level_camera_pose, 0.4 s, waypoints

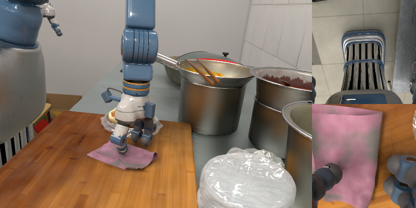R -32 305 592, -2 100 -3, 51 3 86, 47, tips 0 -35 116, 15 34 117, -15 34 117. L -487 150 1277, 0 100 0, 100 0 -8, 115, tips 0 72 116, 15 -71 117, -15 -71 117. Camera 360, 3 34 94, 100 -8 0
R492576398498600497551503586047t500500500i500500500m500500500 L378537569500600500600500492115t500500500i500500500m500500500

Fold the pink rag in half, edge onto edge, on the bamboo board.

R492578398498600498551503586047
